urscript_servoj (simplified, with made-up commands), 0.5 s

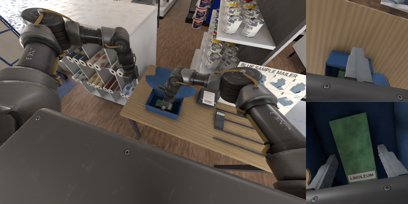R joints 80 -7 -111 70 -61 -1 81, 504 60 43, 0 14 -99, 100 -5 0, 72. L joints 97 40 -111 103 -71 3 62, 514 288 163, -1 -5 -100, 100 -1 -1, 0. Torso joints 823. Base. Camera 116 22 684, 50 17 -85, 31 -95 0
right: servoj([1.3951, -0.1213, -1.9310, 1.2209, -1.0577, -0.0258, 1.4080])
right: rq_move(88)
left: servoj([1.6965, 0.6966, -1.9350, 1.7937, -1.2321, 0.0602, 1.0748])
left: rq_move(255)
set_torso([0.823])
set_base([0.000, 0.000, 0.0000])

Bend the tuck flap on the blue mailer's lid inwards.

right: servoj([1.5442, -0.1365, -1.8954, 1.3169, -1.1948, 0.0539, 1.5193])
right: rq_move(165)
left: servoj([1.6965, 0.6978, -1.9350, 1.7949, -1.2317, 0.0597, 1.0747])
set_base([0.000, 0.000, -0.0002])
